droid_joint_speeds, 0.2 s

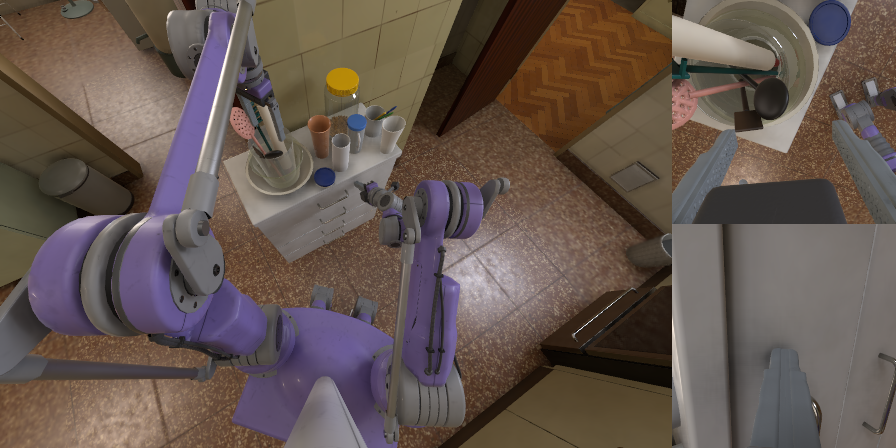R joints -13 52 158 39 40 -142, 528 67 97, 56 57 -60, -45 -39 -80, 0. L joints 18 3 84 3 81 -36, 404 306 460, 1 0 -100, -31 -95 0, 80. Torso joints 262. Camera 14 15 931, 36 10 -93, 27 -96 0

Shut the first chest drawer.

[-0.02, 0.01, -0.03, -0.02, -0.01, 0.03, 1.00, 0.00, 0.00, 0.00, 0.00, 0.00, 0.00, 0.00, 0.000]
